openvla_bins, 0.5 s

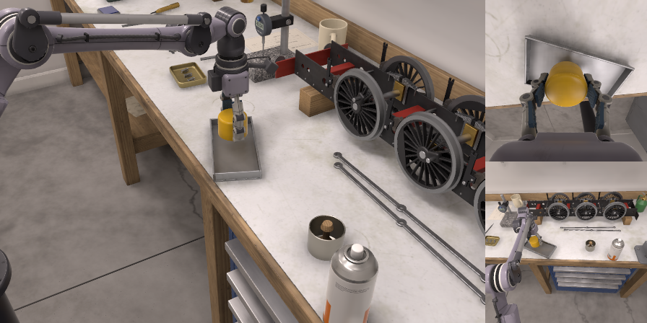R -21 -79 1088, 1 79 62, 33 58 -75, 64. Camera 654, -2 -79 -61

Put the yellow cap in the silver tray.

128 142 145 128 128 128 130
